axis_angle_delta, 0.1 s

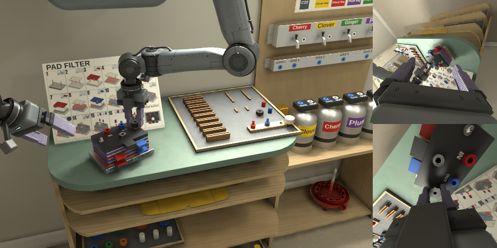R 124 -17 114, 0 0 -100, 36 93 0, 31. L -139 175 244, 41 -54 -73, 35 84 -43, 94. Base. Camera -954 -77 735, 85 -9 -51, -12 -99 -1

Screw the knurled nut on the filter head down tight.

right position: 0.1 -0.1 0.0; rotation: 0.00 0.00 -1.00 27.5; gripper: 0.0
left position: 0.0 0.0 0.0
base: 0.0 0.0 0.0
